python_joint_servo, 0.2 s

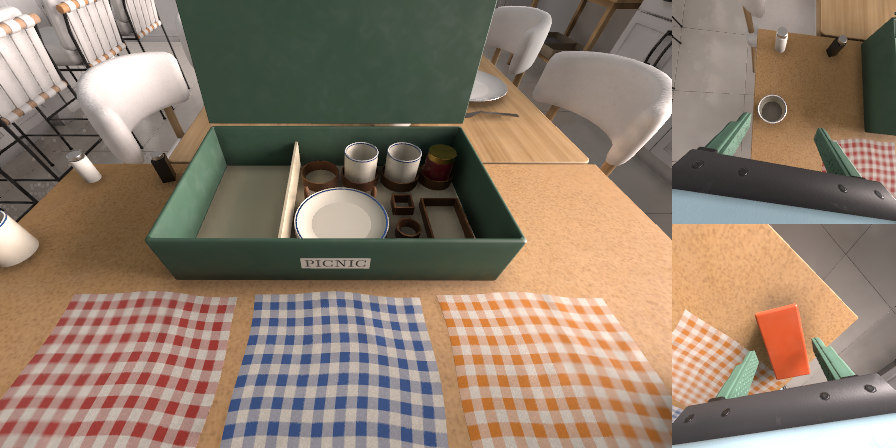R joints 127 115 -75 135 -80 100 58, 272 -485 89, 1 0 -100, -60 -80 -1, 75. L joints 151 91 -89 103 -85 86 3, 486 533 183, 46 -10 -88, -18 -98 2, 88. Torso joints 243. Base. Head 0 48. Camera 241 0 391, 67 0 -74, 0 -100 0
right.servo_j([2.210, 2.004, -1.315, 2.353, -1.388, 1.741, 1.015])
right.gripper.move(0.075)
left.servo_j([2.632, 1.595, -1.561, 1.796, -1.482, 1.504, 0.045])
left.gripper.move(0.088)
torso.move(0.243)
base.move(0.000, 0.000, 0.000)
head.move(-0.002, 0.839)

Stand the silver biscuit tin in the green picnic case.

right.servo_j([2.211, 2.004, -1.315, 2.352, -1.388, 1.740, 1.014])
